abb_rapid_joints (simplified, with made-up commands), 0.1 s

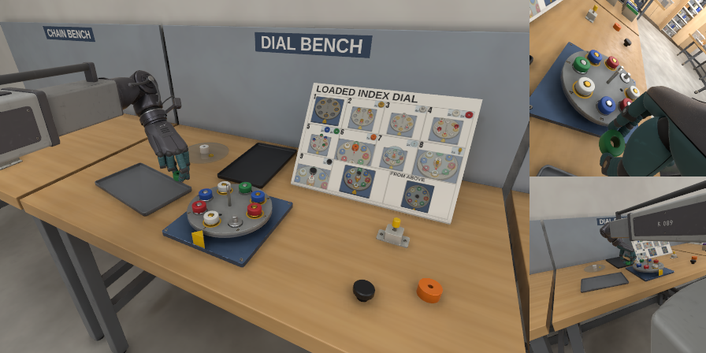R joints -8 86 144 -33 -102 113, 647 -25 98, 0 1 -100, -30 -95 -1, 29, tips 15 24 122, 24 67 123, 6 69 123, -8 29 69, -17 31 61. Torso joints 618. Base. Camera 138 -590 494, 74 45 -50, 50 -86 -3
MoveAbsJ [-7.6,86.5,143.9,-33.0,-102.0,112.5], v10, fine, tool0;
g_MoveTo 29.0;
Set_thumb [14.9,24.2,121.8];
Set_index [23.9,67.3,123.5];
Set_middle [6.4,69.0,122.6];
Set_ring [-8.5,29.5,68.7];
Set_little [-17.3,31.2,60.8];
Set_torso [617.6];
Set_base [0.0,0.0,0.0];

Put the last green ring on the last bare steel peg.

MoveAbsJ [-3.2,86.6,121.5,-34.9,-98.2,107.2], v1000, fine, tool0;
g_MoveTo 25.6;
Set_thumb [15.4,25.6,121.3];
Set_index [23.9,64.8,122.5];
Set_middle [5.9,68.6,122.6];
Set_ring [-8.3,29.5,69.5];
Set_little [-16.6,31.2,64.0];
